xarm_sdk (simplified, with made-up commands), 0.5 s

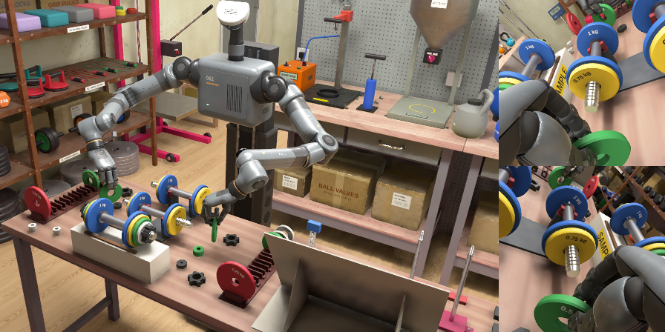R 577 -199 118, 3 8 -100, 41 91 8, 5, tips 16 36 123, 24 57 125, 6 58 124, -14 42 57. L 566 249 118, 4 -9 -99, -45 89 -10, 5, tips 17 -32 123, 24 -54 125, 6 -54 124, -13 -42 56. Base. Camera 1702 997 972, -79 -44 -43, -50 86 5
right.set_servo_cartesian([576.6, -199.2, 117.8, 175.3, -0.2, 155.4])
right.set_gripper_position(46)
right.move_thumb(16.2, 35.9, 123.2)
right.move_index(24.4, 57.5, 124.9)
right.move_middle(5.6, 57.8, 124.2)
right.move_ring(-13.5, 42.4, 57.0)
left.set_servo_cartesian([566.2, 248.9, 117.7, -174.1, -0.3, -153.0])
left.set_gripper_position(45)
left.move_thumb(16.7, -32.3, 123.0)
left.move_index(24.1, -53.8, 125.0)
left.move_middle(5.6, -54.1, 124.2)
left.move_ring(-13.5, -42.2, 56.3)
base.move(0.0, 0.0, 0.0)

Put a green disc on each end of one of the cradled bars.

right.set_servo_cartesian([591.4, -161.5, 119.5, 175.6, -0.9, 175.4])
right.set_gripper_position(0)
right.move_thumb(21.7, 69.4, 106.6)
right.move_index(22.9, 39.1, 116.9)
right.move_middle(5.6, 42.0, 116.0)
right.move_ring(-13.3, 41.6, 57.4)
left.set_servo_cartesian([581.6, 212.6, 120.7, -174.6, -0.3, -173.0])
left.set_gripper_position(0)
left.move_thumb(22.1, -66.0, 107.2)
left.move_index(22.1, -32.8, 115.0)
left.move_middle(5.6, -38.8, 115.6)
left.move_ring(-13.5, -43.2, 56.3)
